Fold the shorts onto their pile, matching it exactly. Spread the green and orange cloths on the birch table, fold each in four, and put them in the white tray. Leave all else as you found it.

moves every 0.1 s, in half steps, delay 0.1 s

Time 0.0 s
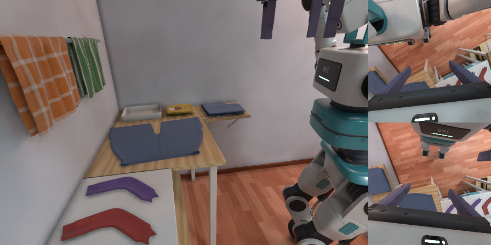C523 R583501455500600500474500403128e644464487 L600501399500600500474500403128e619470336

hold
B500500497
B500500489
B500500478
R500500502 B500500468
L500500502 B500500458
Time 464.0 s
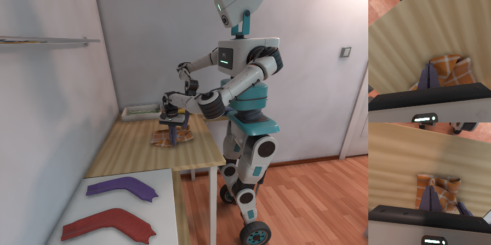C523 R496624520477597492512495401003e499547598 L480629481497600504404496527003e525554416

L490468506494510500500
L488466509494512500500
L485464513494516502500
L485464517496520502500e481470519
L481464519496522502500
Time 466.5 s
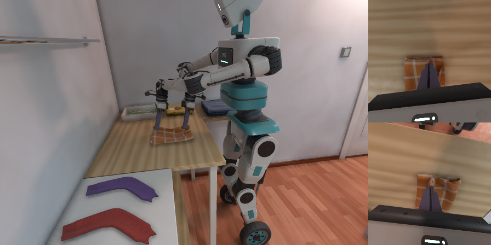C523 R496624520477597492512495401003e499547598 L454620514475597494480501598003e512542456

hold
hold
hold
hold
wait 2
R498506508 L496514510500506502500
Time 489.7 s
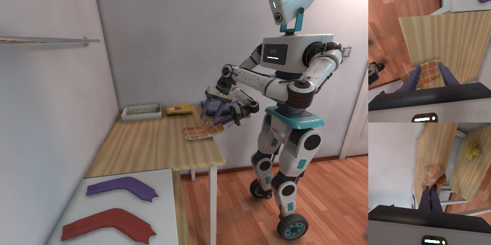C523 R543621519408537484536593506005e580575596 L527594477462591517408464487060e600547411

R492458498505500472500 L507470438491496512500
R490456496503500474500 L509474442492496510500e534478462
R486454499503502476500 L509476446494498510500
R482452499505502476500 L508480450494498508500
R478450497505502476500e472460497 L508484456494496506500
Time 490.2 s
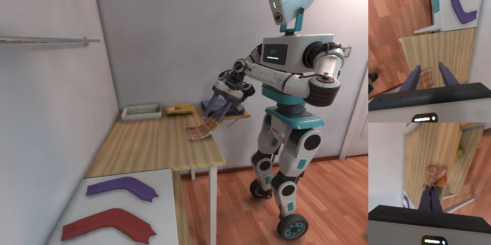C523 R540609518421560487559580510004e574567599 L530586461451587509413453487060e610542400

R476450497503502478500e472458495 L505492474496498504500
R476450497503502480500 L502498492
R474452497503502484500
R472452497501502488500
R470452497502502490500
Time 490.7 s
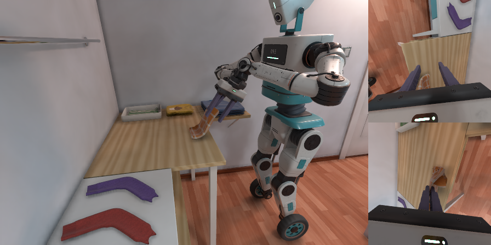C523 R533595517434574490573567511004e567556598 L531584456449586507414450487060e615540397

R468452497502502490500
R470454495502502490500
R470456495500502492500
R470456497500502496500
R472458497500500498500
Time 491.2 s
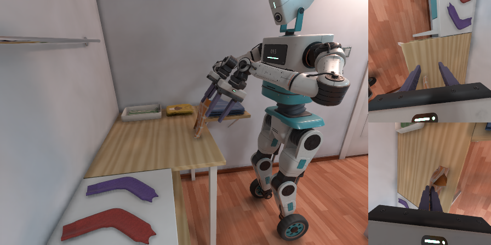C523 R524582516440580492579560510004e562548595 L531584456449586506414450487060e614540397

R472460497500500498500
R472462497500502498500
R474464497500502498500
R476466497
R478468497500500498500
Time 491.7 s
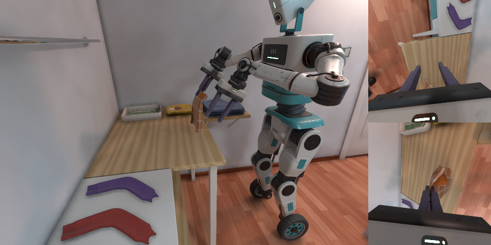C523 R517571515442581493581558510004e560542592 L531584456449586506414450487060e614540397

R480474499
R488484499
hold
hold
hold
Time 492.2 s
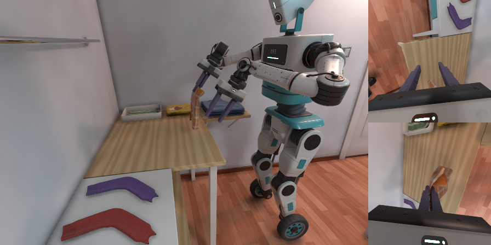C523 R513567515443582493581558510004e559538590 L531584456449586506414450487060e614540397

hold
hold
hold
hold
hold
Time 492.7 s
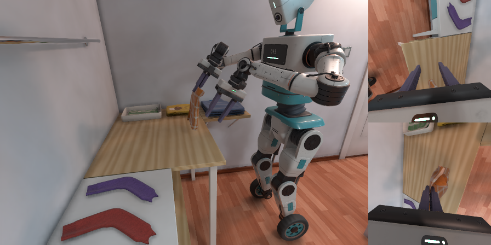C523 R513567515443582493581558510004e559538590 L531584456449586507414450487060e614540397

hold
hold
hold
hold
hold
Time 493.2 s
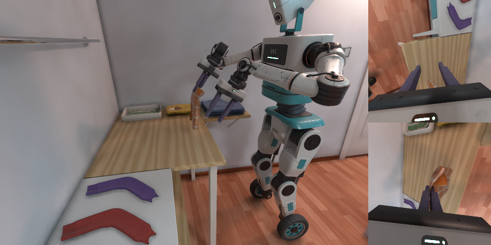C523 R513567515443582493581558510004e559538590 L531584456449586506414450487060e614540397

hold
hold
hold
hold
hold
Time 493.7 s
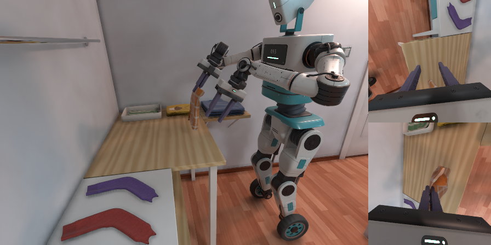C523 R513567515443582493581558510004e559538590 L531584456449586506414450487060e614540397

hold
hold
hold
hold
hold
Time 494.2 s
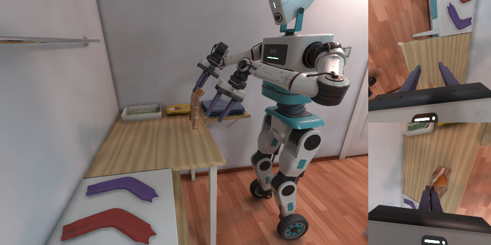C523 R513567515443582493581558510004e559538590 L531584456449586506414450487060e614540397

hold
hold
hold
B502500501
B509500504
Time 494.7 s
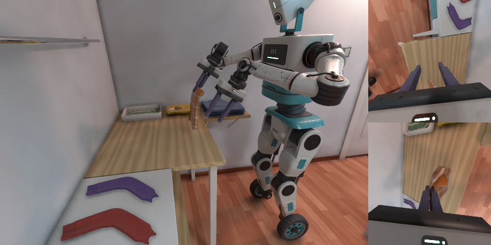C523 R513567515443582493581558510004e559538590 L531584456449586506414450487060e614540397

B520500509
B532500515
R496504500502502498500 B543501520
R498502498 L498502498 B551501524
B557502527
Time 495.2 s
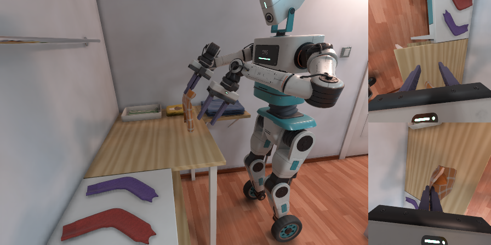C523 R498567505443582491581557514004e543538583 L519584447449586504415450482060e607540393

B561502530
B563502530
R498500500500498500500 B561501529
R500500500 B557501527
B550501524
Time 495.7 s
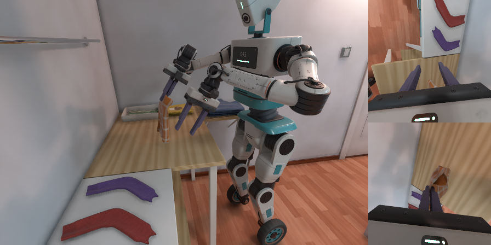C523 R467567479445582484579557523004e504538562 L494584424449586498418450473060e589540380

B542501520
B532501516
R502498502 B520501510
L502498502 B508500504
hold
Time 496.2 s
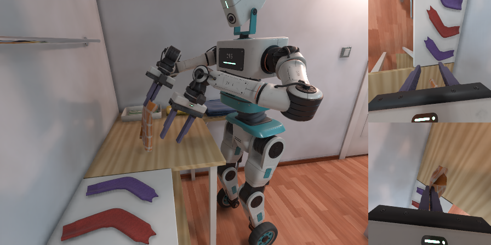C523 R452567464446582481577557528004e481538547 L483584410449586495419450468060e578540372

hold
hold
hold
hold
hold
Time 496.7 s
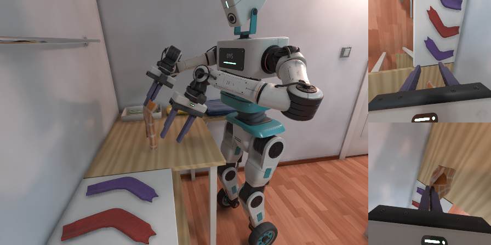C523 R453567464446582481577557528004e481538547 L483584411449586495419450468060e578540372

hold
hold
hold
hold
hold
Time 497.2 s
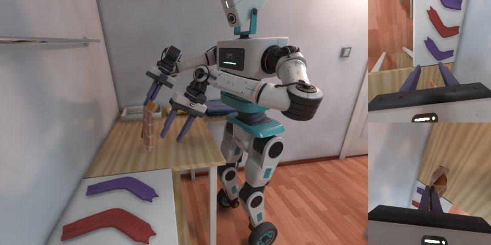C523 R453567464446582481577557528004e480538547 L483584411449586495419450468060e578540372

hold
hold
hold
hold
hold
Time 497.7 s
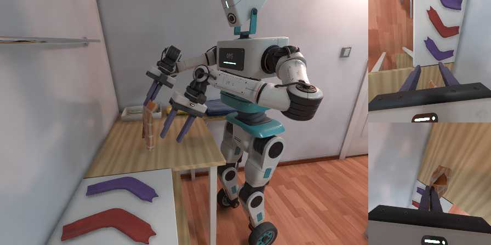C523 R453567464446582481577557528004e480538547 L483584411449586495419450468060e578540372

hold
hold
hold
hold
hold
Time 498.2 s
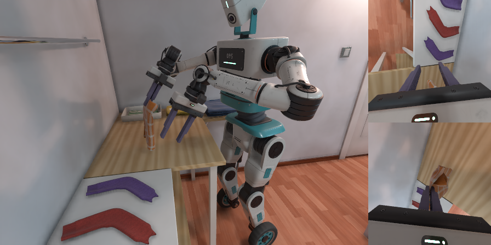C523 R453567464446582481577557528004e480538547 L483584411449586495419450468060e578540372

hold
hold
hold
hold
hold
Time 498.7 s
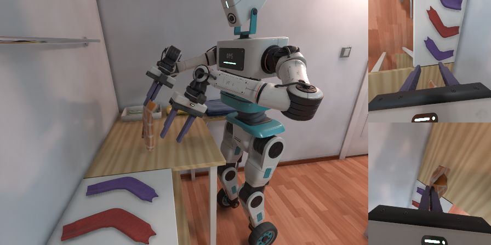C523 R453567464446582481577557528004e480538547 L483584411449586495420450468060e578540372

hold
hold
hold
hold
hold
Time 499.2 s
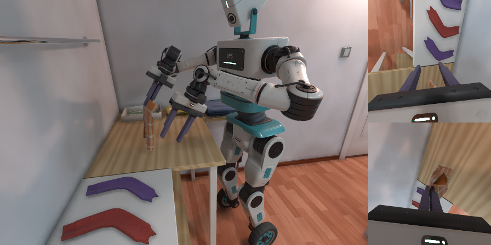C523 R453567464446582481577557528004e480538547 L483584411449586495420450468060e578540372

hold
hold
hold
R498500504
R491498520
R482496537500502500500
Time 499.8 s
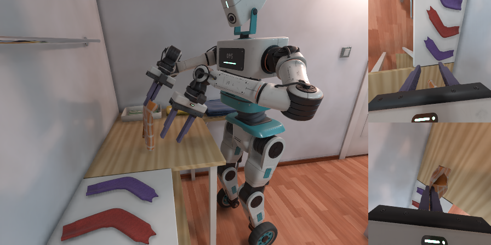C523 R453567465446582481577557528004e480538547 L483584411449586495420450468060e578540372

R474496547500504500500
R472496553
R473496555502504500500
R471496559
R469494564500504500500
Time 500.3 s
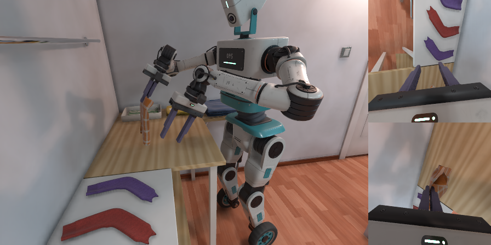C523 R446566477446582482578557526004e480538559 L483584411449586495420450468060e578540372

R467494566500504500500
R467496568500504502500
R467496570500504502500
R465494574500504500500
R463494576502504500500
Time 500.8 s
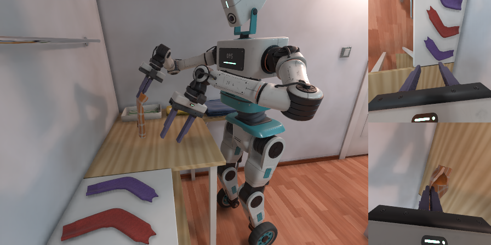C523 R437564496444581484578558523004e483538576 L483584411449586495420450468060e578540372

R463496576502504500500
R464496578500504502500
R464496580500506502500
R464496582
R464498582500504500500
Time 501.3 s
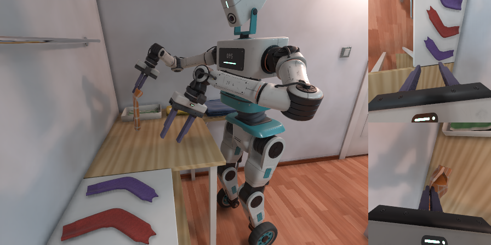C523 R426563518443581487578559520004e489536592 L483584411449586495420450468060e578540372

R464498582500506502500
R464500584502506502500
R464500584502506502500e530484541
R466498582500506502500
R466498582500508502500
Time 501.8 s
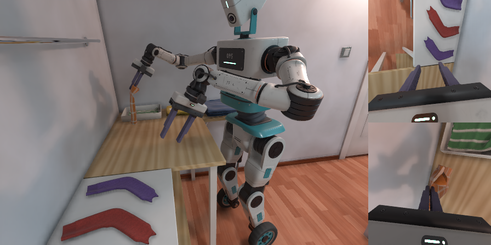C523 R416563541442581490579559517004e497533605 L483584411449586495420450468060e578540372

R466500582500508500500
R466500582502506502500
R468500580502506502500
R470500579500508502500
R470500577500508502500
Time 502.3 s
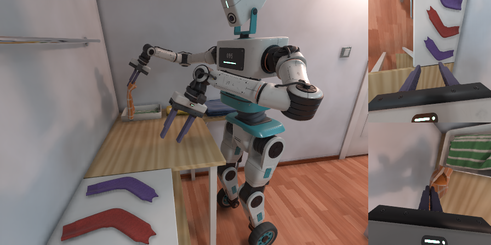C523 R406563563441580494579560512004e503531611 L483584411449586495420450468060e578540372

R471500573502506502500
R473500571502506502500
R473500569502506502500
R475500567502506502500
R475500563500506502500
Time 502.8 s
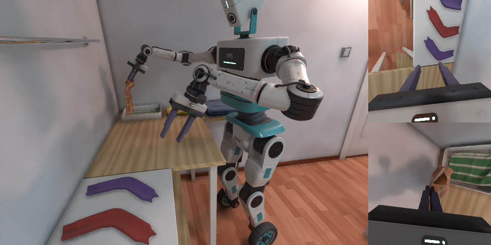C523 R398563584439580498579561508004e506530614 L483584411449586495420450468060e578540372

R477500559500506502500
R479500555
R482502551502504502500
R484502545502506500500
R491500528
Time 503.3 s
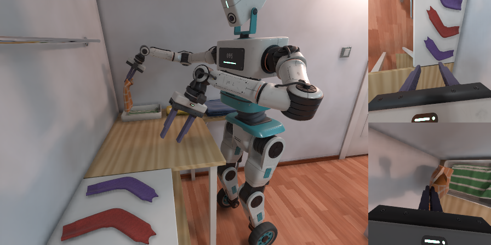C523 R392563600438579501579561505004e505530613 L483584411449586495420450468060e578540372

hold
hold
hold
hold
hold
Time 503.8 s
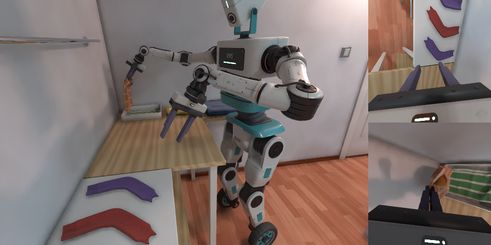C523 R391563604439579503579561504004e504530612 L483584411449586495420450468060e578540372

R500498500
hold
hold
hold
hold
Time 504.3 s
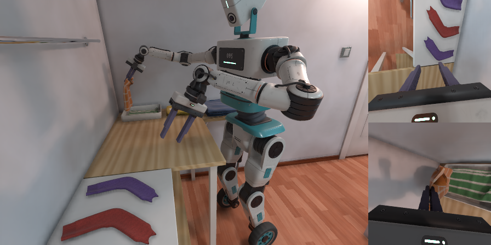C523 R391563604439579502579561504004e504530612 L483584411449586495419450468060e578540372

hold
hold
hold
hold
hold
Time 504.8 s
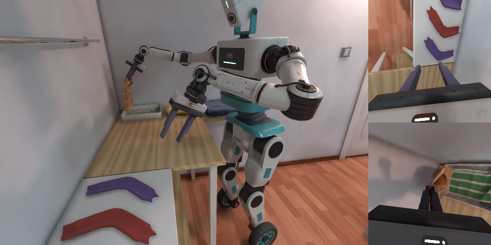C523 R391563604439579502579561504004e504530612 L483584411449586495419450468060e578540372

hold
hold
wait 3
R500502500
R500508500500500502500
R498518500
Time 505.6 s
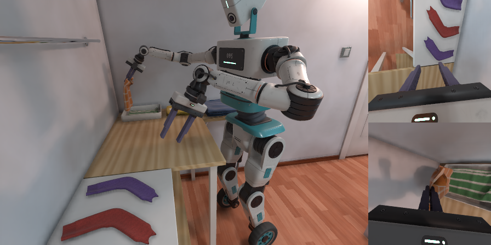C523 R391564604439579502579561504004e504530612 L483584411449586495419450468060e578540372

R494522500
R492524500498500502500
R490524498
R488524499500500502500
R482524497
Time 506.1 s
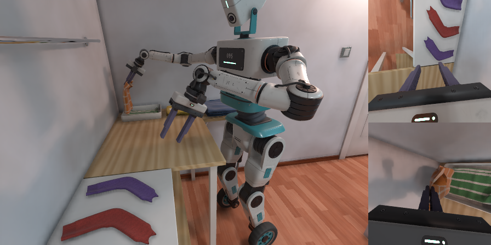C523 R389569604437578502578563503004e505531612 L483584411449586495419450468060e578540372

R476522497500500502500
R482524499500500504500e490504492
R494526498e500502502
R508526502e513502511
R518524503
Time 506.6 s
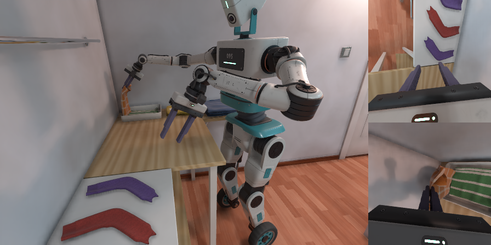C523 R385576603436576502576564504004e502533610 L483584411449586495419450468060e578540372

R524520503
R530516503
R536512504500500502500
R538512504
R536512504
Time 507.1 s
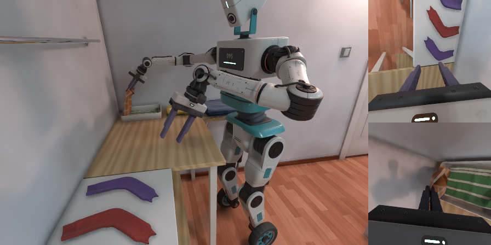C523 R392582604435576502576565504004e510532617 L483584411449586495419450468060e578540372

R534514502
R532516503498500500500
R530518505
R526518505
R524518503500500500500
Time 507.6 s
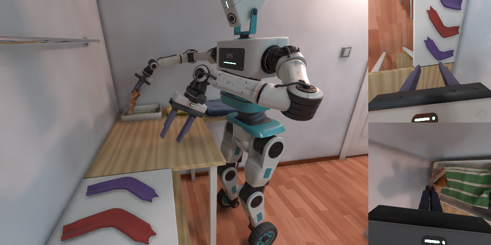C523 R401586605434575502575566503004e518527623 L483584411449586495419450468060e578540372

R524520501
R524518503
R522518503500500502500
R518516503
R516516501
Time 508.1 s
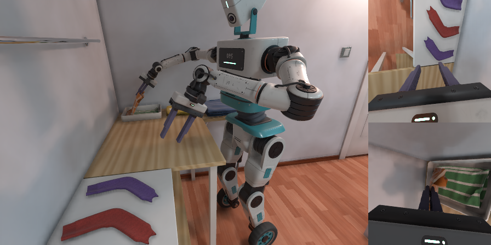C523 R408591606433575502575567503004e523523625 L483584411449586495419450468060e578540372

R514514501
R510508500
R504502500
hold
hold
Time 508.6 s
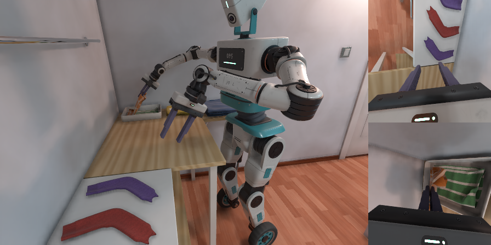C523 R411594606433574502574567504004e524521626 L483584411449586495420450468060e578540372

hold
hold
hold
R508506502
R516512503500500502500
R522516505
